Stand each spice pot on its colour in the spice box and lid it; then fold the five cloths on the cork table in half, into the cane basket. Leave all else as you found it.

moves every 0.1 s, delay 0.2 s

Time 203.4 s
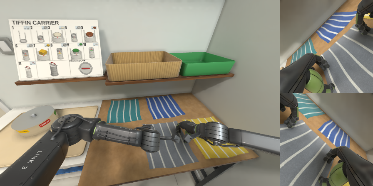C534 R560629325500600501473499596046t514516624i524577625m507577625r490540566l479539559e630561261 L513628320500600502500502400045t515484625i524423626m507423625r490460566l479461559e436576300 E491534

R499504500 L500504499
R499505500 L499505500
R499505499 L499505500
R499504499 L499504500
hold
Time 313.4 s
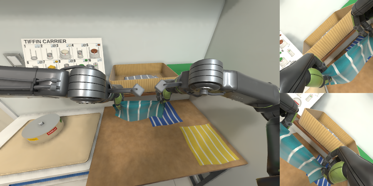C535 R524568331495599516469483594000t518540622i523556623m503545624r490543556l478542551e607549298 L479568325501598517496517402000t514462625i523451625m503452626r490457556l478458551e401518277 E491534

R499483499e501482499 L500483499e501482502
R499490499e501488499 L499490499e500488502
hold
hold
hold
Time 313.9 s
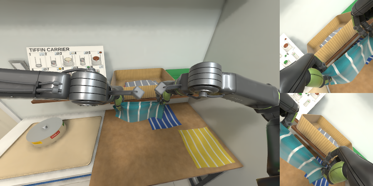C535 R524570331495599516469483594000t518540622i523556623m503545624r490543556l478542551e608550297 L479570325501598517496517402000t514462625i523451625m503452626r490457556l478458551e401519277 E491534

hold
hold
hold
R501490500502500501500 L501491500502500500500
R502483501503500501500 L502483501503500500500
R503480501503500501500 L503479501503500500500
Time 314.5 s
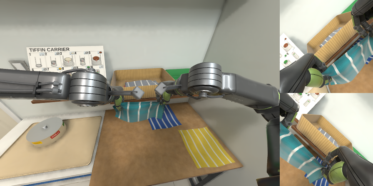C535 R524569331495598516469483594000t518540622i523556623m503545624r490543556l478542551e608549297 L479569325501598518496518402000t514462625i523451625m503452626r490457556l478458551e402518277 E491534

R503480501504500501500 L502479501504500500500
R503480501504500501500 L502480503504499500500
R503480502504500501500 L503480504504499500500
R504480504503500501500 L504479505503500500500
R504479506503501501500 L504478506503500500500
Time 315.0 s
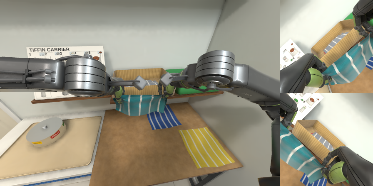C535 R526559333492597523470476592000t518540622i523556623m503545624r490543556l478542551e609546296 L481559327501597524496524403000t514462625i523451625m503453626r490457556l478458551e404515276 E491534

R504478507503500501500 L504478507503500500500e506491497
R504478507503500501500 L504478508504500500500
R505478508503500501500 L505477509504500500500
R506476509503500501500 L505475510503500500500
R506475509503500501500 L505475511503500499500
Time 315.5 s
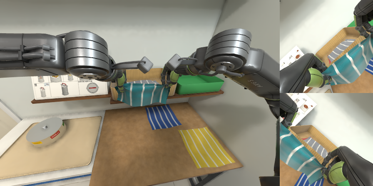C535 R528548338490595528471470591000t518540622i523556623m503545624r490543556l478542551e609543295 L483547332501595530496530405000t514462625i523451625m503453626r490457556l478458551e407510275 E491534

R505475510504500501500 L506476511504500499500
R505476511504500501500i499496499 L505477512504500500500
R505477513503500501500 L504478514504500500500
R503481516502500500500 L501483518e508497502
R500487519 L499489522500500500500
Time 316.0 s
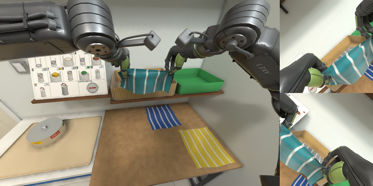C535 R532535344488593534471464589000t518540622i523556623m503545624r490543556l478542551e607540295 L487535339501593536496536407000t514462625i523451625m503453626r490457556l478458551e412508276 E491534

R497493523 L496494525498500500500
R496496526499500500500 L495498527498500500500
R495498527498500499500 L495499528498500500500
R496498526498501499500 L495499527
R496499524 L495500524499500500500
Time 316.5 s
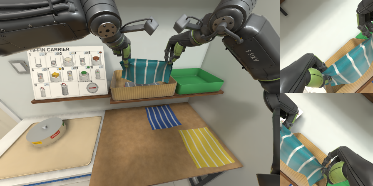C535 R532530357489594533471465589000t518540622i523555624m503545624r490543556l478542551e601539300 L486531353501594534496534406000t514462625i523451625m503453626r490457556l478458551e417510280 E491534

R496500522499500499500 L496502521499500500500e509505508
R496502518 L497506516498500500500
R497505515499500500500 L497510511
R497510511498500500500 L498514507499500499500
R498514506498500499500 L498517503498500499500
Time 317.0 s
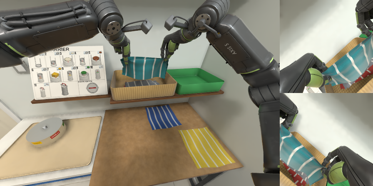C535 R530532370490595530471468590000t518540622i523555624m503545624r490543556l478542551e596539304 L484533365500595530496530405000t514462625i523451625m503453626r490457556l478458551e421513284 E491534

R498516502498500499500 L498519500498500500500
R498517500 L499519499498500500500
R499517500498500499500 L499520499498500500500
R500517500 L499519499e499506503
R499517499498500499500 L499518499499500500500
